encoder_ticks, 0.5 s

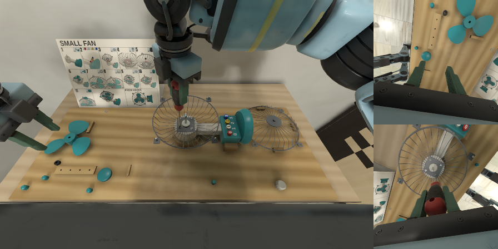R joints 132 9 -85 88 -78 97 -49, 477 23 263, 0 0 -100, -77 -64 0, 33. L joints 104 77 -57 130 99 -106 -37, 370 352 227, -1 0 -100, 100 -1 -1, 46. Torso joints 365. Base. Head 0 55. Camera 201 0 516, 58 0 -82, 0 -100 0
3552,2145,1076,3047,1157,3149,1486,33,3236,2923,1403,3528,3179,839,1628,46,365,0,0,2048,2049,2670

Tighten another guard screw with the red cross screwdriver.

3519,2142,1115,3049,1123,3175,733,0,3235,2924,1401,3528,3177,841,1627,46,366,0,0,2048,2049,2670
